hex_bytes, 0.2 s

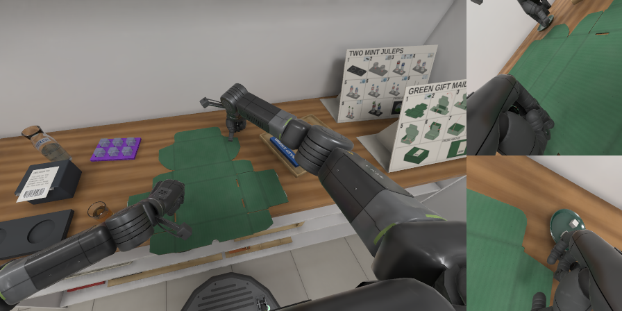R -3 559 565, -3 96 -27, 10 27 96, 26, tips 16 18 107, 16 75 107, 6 44 74, -10 40 66, -22 39 60. L -160 553 274, -1 98 22, -25 21 -94, 0, tips 21 -44 81, 17 -47 124, 6 -44 75, -10 -40 66, -22 -39 60. Base. Head -12 48. Camera 1385, 1 77 64, 100 -1 0

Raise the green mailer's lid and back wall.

8148157F78227FE7FFB9E8008008008008008008008008008008008008008008009A99517A76E284C938FFF800800800800800800800800800800800800800800800800800800800800
